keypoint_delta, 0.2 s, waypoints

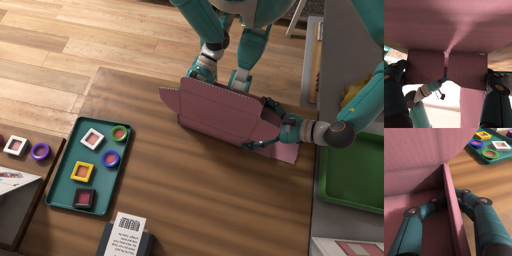R -29 792 397, -41 58 -70, -87 -3 49, 7, tips 0 -10 143, 12 14 147, -12 15 146. L 183 776 342, -75 55 37, -43 2 -90, 126, tips 0 78 143, 12 -82 142, -12 -86 139. Base. Camera 817, -1 92 39, 100 1 0

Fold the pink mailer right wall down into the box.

R501502502497497499504498494t500500500i500500499m500500500 L500501501501501498499501499t500485505i500518507m500514507 B500500500
